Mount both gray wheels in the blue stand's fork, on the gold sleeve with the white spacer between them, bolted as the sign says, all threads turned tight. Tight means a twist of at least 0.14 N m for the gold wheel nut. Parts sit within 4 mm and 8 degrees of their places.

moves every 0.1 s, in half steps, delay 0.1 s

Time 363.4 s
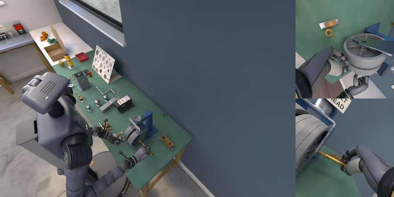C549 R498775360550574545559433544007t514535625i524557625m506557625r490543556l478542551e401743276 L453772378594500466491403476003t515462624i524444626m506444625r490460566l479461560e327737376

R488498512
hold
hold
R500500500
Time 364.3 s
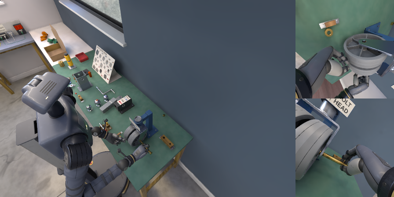C549 R495775364550574545559433545007t515535625i524557625m507557625r490543556l478542551e398744279 L453772378594500466491403476003t515462624i524444626m506444625r490460566l479461560e327737376

R480498524
R480498524
R480500522500498500500
R480500522500498502500
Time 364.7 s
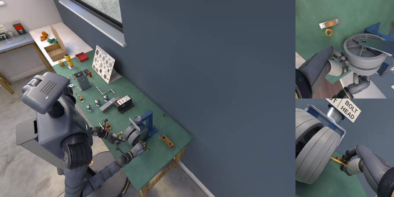C549 R490775370549574546560433545007t515535625i524557625m507557625r490543556l478542551e395745283 L453772378594500466491403476003t515462624i524444626m506444625r490460566l479461560e327737376

R482500522
R488498514
hold
hold
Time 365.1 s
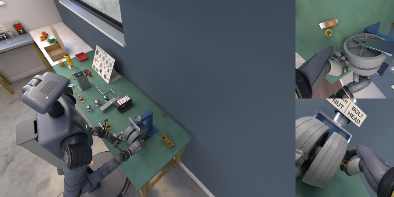C549 R488775373548575546560434545007t515535625i524557625m507557625r490543556l478542551e393745286 L453772378594500466491403476003t515462624i524444626m506444625r490460566l479461560e327737376

hold
R500500500t501509498i499497499m500496499 L482492500e480496512
R498498500t501500500i500499500m500499500 L460484503e460488525
R494486496t500499500i500502500m500501500 L448472517e449482531
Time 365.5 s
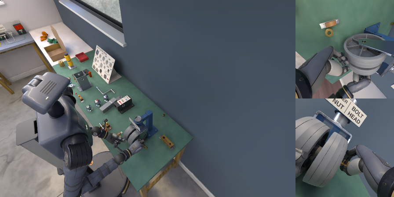C549 R488775373548574546560434545008t514534625i524557625m507558625r490543556l478542551e393745286 L450771378594500466491403476003t515462624i524444626m506444625r490460566l479461560e322736378

R488476490t500498500i500503500m500503500 L447462531e447480545
R488472488t500497500i500505500m500505500 L447458537e445480559
R490476488t500493499i500508500m500508500r500499502l500499501 L449458537
R494486494i500506500r500498506l501497503 L455460535
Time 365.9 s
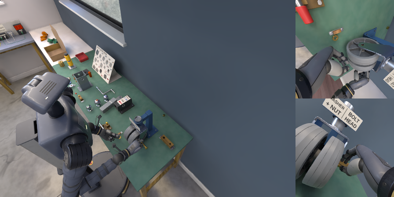C549 R486770371548574546560434545015t515531625i524561625m507561625r490543556l478542551e390743283 L438763384594500466491403476003t515462624i524444626m506444625r490460566l479461560e310731389

Rr500499504l500499504 L462466529500500500500
Rt500499500r500497504l500499503 L478482514
Ri500501500r500499505l501499505
hold
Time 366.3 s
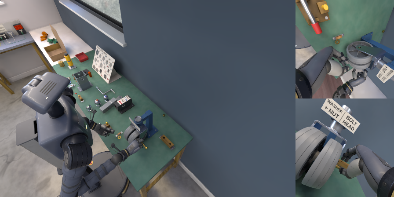C549 R485769370548575546560434545025t515527624i524566625m507566625r490540561l478540555e390743283 L431757389594500466491403476003t515462624i524444626m506444625r490460566l479461560e305726393

Rr500501503l501500504 L502500500
Rr500500502 Li500499500
Rr500500501l500500501 Lt499506501i500492502m500503498
Lt499520503i499476503m499512485
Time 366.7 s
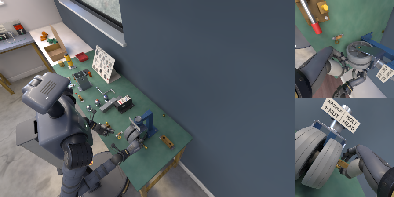C549 R485769370548575546560434545025t515527624i524567625m507566625r490540566l479539559e390743283 L431757389594500466491403476004t515462624i524444626m506444625r490460566l479461560e305727393

Lt499537501i497462501m499516466
Lt500542498i494461497m498509458
Lt501531496i495473495m501500470
Li494488496m502497484
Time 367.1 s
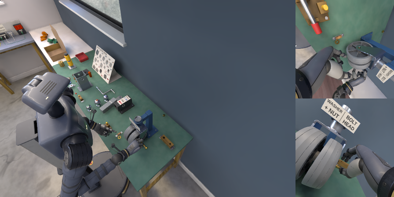C549 R485769370548575546560434545025t515527624i524567625m507566625r490540566l479539560e390743283 L431757389594500466491403476057t514502626i520402626m505460585r490460566l479461560e305727393

Lm501498494
hold
R502496498502500504500t500504500i500497500m499497500 L500500500502502502500t500496501i499504501
R510480494506502524500t500505500i500496500m499496500 L502506504516516506500t500489501i500511502m500500499
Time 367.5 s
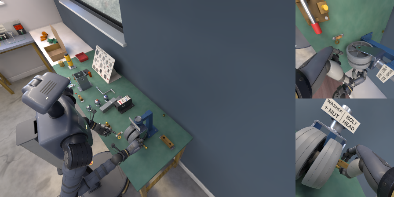C549 R485769370548575546560434544025t515527624i524566625m507566625r490540566l479539560e390743282 L431757389594500466491403475071t515512623i515395624m506456575r490460566l479461560e305727393

R518464488511504544500t500505500i500496500m500496500 L506510508532528507500t500486501i500512501
R522460488511504554500t500505500i500496500m500496500 L508512512540534509500t500488498i500513496e525536566
R524464486511504558500t500504500i500496500m500496500 L508512510540534511500t500490493i500511491e531536567
R524470486513504556500t500504500i500496500m500496500 L510512508540534511500t500488485i501513483
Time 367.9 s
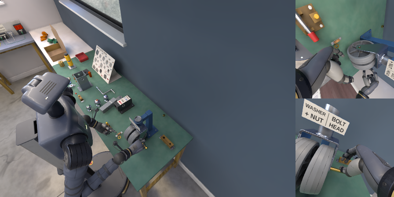C549 R488762368523583551580454538013t515533624i524561625m506561625r490540566l479539560e403745278 L432760390584517449490411455047t515496623i515412623m506457574r490460566l479461560e310734406

R524476484513504556500t500504500i500496500m500496500 L510512508540534509500t500490485i501511487
R524486482511502556500t500502499i500499500m500499500 L508512506540534509500t501491489i501504492
R526494482511502556500t501507498i499497499m500497499r500500499l500500499 L508512506540534511500t500496495i500503498
R528500480513504556500t500502500i500499500m500499500r499500500l501500500 L510510506540534511500t500498498i500502499
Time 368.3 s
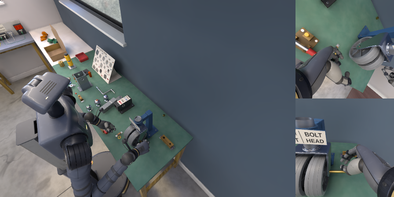C549 R492758364489580559594489533005t515537624i524558625m506557625r490540566l479539560e420746275 L433763391567540438481428433028t516483608i516423608m506457574r490460566l479461560e319741416

R528506480513504556500t500506498i499497499m500497499r500500499l500500499 L510510504538534511500t500498499e553526545
R526512480511504556500t501510496i499495498m500496498r500500497l500500497 L508512504540534509500t501494499i501505498m500500498r500500498l500500498
R526518482511504556500t500499500i500501500m500500501r500500501l500500501 L508512504540536509500t500499500i500502500m501500500r500500499l501500500
R526524482513504556500t500502500i500499500m500499500r500501500l500501500 L510512504540534511500i500499500m500500501r500501500
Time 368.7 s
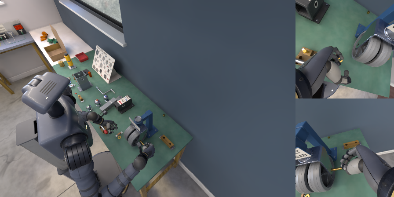C549 R497759360460563567591527530000t516544622i523554624m506554624r490540564l479539557e432745275 L435767393546564439467449421022t516479606i517428607m506456573r490460565l478461559e330746425

R524532482513504556500t500497502i500501501m500501501r500501498l500501498 L510512502540534511500m500500501r500500501l500500501
R522540484511504556500t501504499i500498500m500498499r500500497l501500497 L510512500538534511500t500501500
R520546484511504556500t500495502i501500501m500501501r500500502l500500501 L508512502538534509500
R518552486511504554500r500500502l500499503 L508512502540534509500e552510523
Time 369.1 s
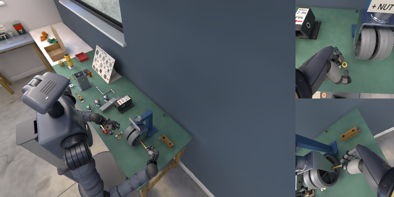C549 R501765357440533573573560532000t516543623i523555625m506554624r490540562l479539556e441745279 L436771393525584453449470420024t516480606i516426607m506457574r490460566l479461560e342749429

R514554490511504552500r500500502l500500502 L508514500540534511500e554508521
R502548500509504544500r500500501l500500501 L508514500540534511500e550506515
R492536512507502534500 L508516498538534509500e546504513
R490520510504502518500r500500501 L506520498536532509500
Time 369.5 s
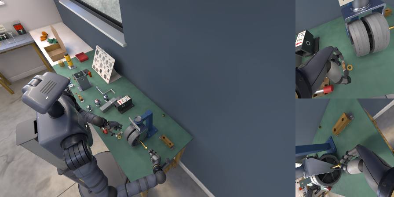C549 R503775356435504576548580536002t515538625i524555626m506555625r490540565l478539559e446746285 L437774395508597477430489429024t516480606i516426607m506457574r490460566l478461560e354751433

R496506504 L504528500534530509500
L504540500526522506500
L502548498516514504500
L500532500
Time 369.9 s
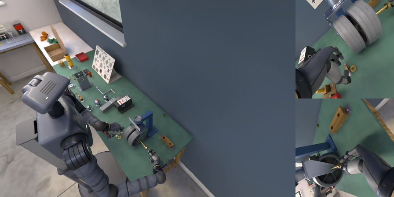C549 R502776357436500577544582537002t515538625i524555626m506555625r490540566l478539559e446746285 L438783395500600500417500444024t516480606i516426607m506457574r490460566l478461560e358751435

L500510500
hold
hold
R488500512
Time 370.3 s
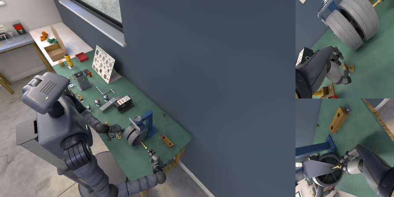C549 R502776357436500577544582537002t515538625i524555626m506555625r490540566l478539559e446746285 L438785395500600500417500444024t516480606i516426607m506457574r490460566l478461560e358751435

R478500524
R473500530
R473500530
R475500530
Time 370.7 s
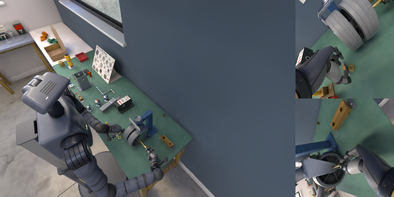C549 R497777363436500577544582537002t515538625i524555626m506555625r490540566l478539559e442748287 L438784395500600500417500444024t516480606i516426607m506457574r490460566l478461560e358751435

R474500528
R476500526
R478500524498498500500
R484500520
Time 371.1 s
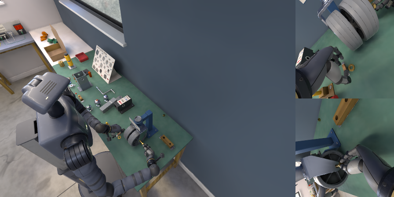C549 R492777369435501576544582537002t515538625i524555626m506555625r490540566l478539559e439749288 L438784395500600500417500444024t516480606i516426607m506457574r490460566l478461560e358751435

R488500514500500500500
R492500508
hold
hold
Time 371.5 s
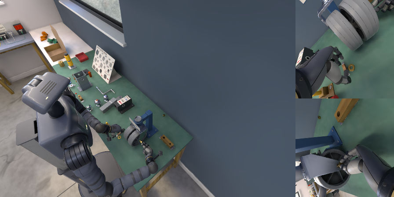C549 R490777371435501576544582537002t515538625i524555626m506555625r490540566l478539559e438750289 L438784395500600500417500444024t516480606i516426607m506457574r490460566l478461560e358751435

hold
R494500506
R490500512
R488500514
R488498514
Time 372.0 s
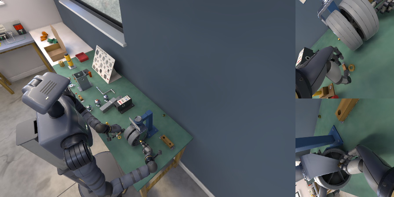C549 R488777373435501576544582537002t515538625i524555626m506555625r490540566l478539559e437750290 L438784395500600500417500444024t516480606i516426607m506457574r490460566l478461560e358751435

R492498510
hold
hold
L500518500
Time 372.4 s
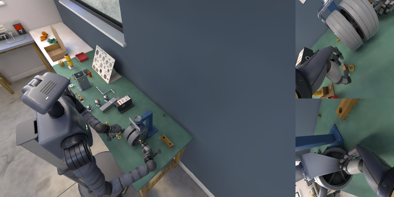C549 R487777374435501576544582536002t515538625i524555626m506555625r490540566l478539559e436750290 L438784395500600500417500444024t516480606i516426607m506457574r490460566l478461560e358751435

L498536502
Rm500501501 L498538502e496496506
L500534500e498498506
L500532500e496500502
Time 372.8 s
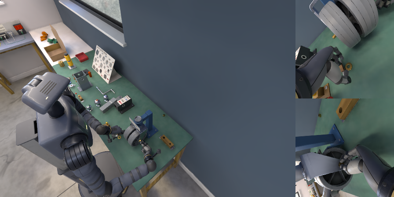C549 R487777374435501576544582536002t515538625i524555626m506555625r490540566l478539559e436750290 L438792395500600500417500444024t516480606i516426607m506457574r490460566l478461560e357750435

Rm500502501 L498528500
L498516500
hold
Rm501502501
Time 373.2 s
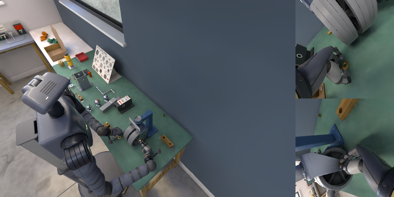C549 R487777374435501576544582536002t515538625i524555626m507555625r490540566l478539559e436750290 L438796395500600500417500444024t516480606i516426607m506457574r490460566l478461560e356750435

hold
R498500502
L500502502
L502506502
Rm500503501 L502506500
L500506500
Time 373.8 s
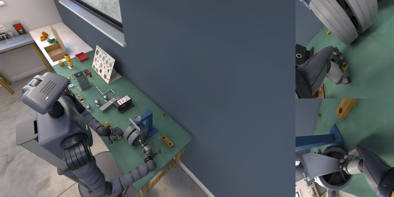C549 R487777374435501576544582536002t515538625i524555626m507555625r490540566l478539559e436750290 L438797395500600500417500444024t516480606i516426607m506457574r490460566l478461560e356750435

hold
Rm500503501
Li500500501
hold
Lt501497500i500504501
Lt501496500i501505500
Rm500502502
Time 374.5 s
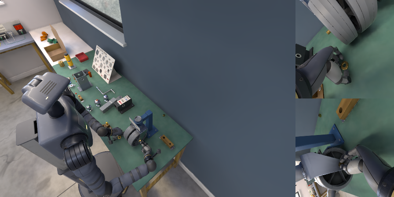C549 R487777374435501576544582537002t515538625i524555626m506556625r490540566l478539559e436750290 L438797395500600500417500444022t516479606i517428608m506457574r490460566l478461560e356750435

Ri499500500 Li500505500
Lt500497500i500504500
Li500504500
Lt500497500i500504500
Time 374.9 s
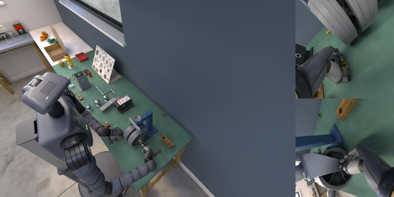C549 R488777374435501576544582537002t515538625i523556626m506555625r490540566l478539559e436750290 L438798395500600500417500444016t517475606i517433607m506457574r490460566l478461560e356750435

Ri500500499 Lt500501500i500500501
Lt500499499i500502499m500500499r500500499l501500499
Ri501499499 Lt500497499i500503499m500500497r500500497l501500497
Lt501496499i501504499
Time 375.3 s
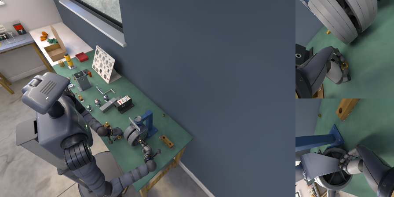C549 R488777374435501576544582537002t515538625i524556625m506555625r490540566l478539559e436750290 L438798395500600500417500444014t517475606i517434607m506457573r490460565l479461559e356750435

Lm500500497r500500497l501500497
Lt500497499m500500497r500500497l500500497
Ri499500501 L500494500m500500497
L500486500m500500497r500500497l500500498
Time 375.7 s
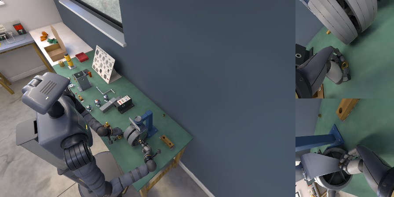C549 R488777374435501576544582537002t515538625i524555625m506555625r490540566l478539559e436750290 L438797395500600500417500444014t517474607i518434608m506456569r490460561l479461555e356750435

L500482502500500498500t500498499m500500497l500499498
L500480502t500499499i500503499m500499498r499499499l500499499
L500482500r499498500l500499500
L500484500m500500501
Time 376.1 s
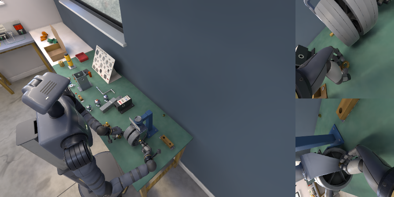C549 R488777374435501576544582536002t515538625i523556626m506555625r490540566l478539559e436750290 L438793395500600500417500444014t517474606i517434608m506456566r490459559l478460554e356750435

Rm500503501 L500488500l500500501
hold
hold
hold
L502480506490496498500
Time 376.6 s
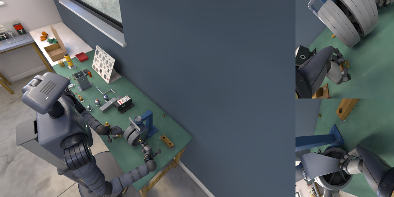C549 R488777374435501576544582537002t515538625i523556626m506556625r490540566l478539559e436750290 L438792395500600500417500444014t517474606i517434608m506456567r490458560l478460554e356750435

Ri501500499 L506462512480490496500e494494516
L508468516470484495500e486492520
L510484520464480491500e474490520
L512492520460478491500e468488521
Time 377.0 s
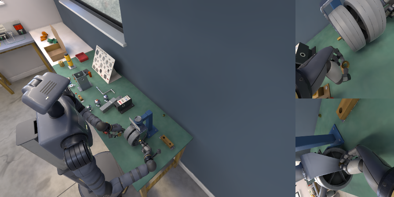C549 R488777374435501576544582537002t515538625i524556625m506556625r490540566l478539559e436750290 L440786397505598483422493438014t517474606i517434608m506456567r490458560l478460554e353749439

L512492520460478491500
Ri499500501 L510494520460478491500
L510494520460478491500
L510494520460478491500
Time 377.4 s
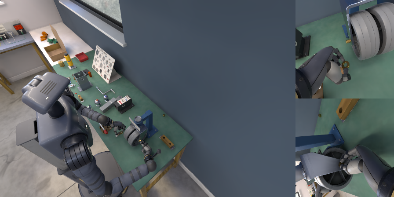C549 R488777374435501576544582537003t515538625i524556626m506556625r490540566l478539559e436750290 L443784401519586452434475429014t517474606i517434608m506456567r490458560l478460554e346746442

L512496520460478489500
L510496520460478489500
Rm501502502 L510496520460478491500e474484514
L510496518460480491500
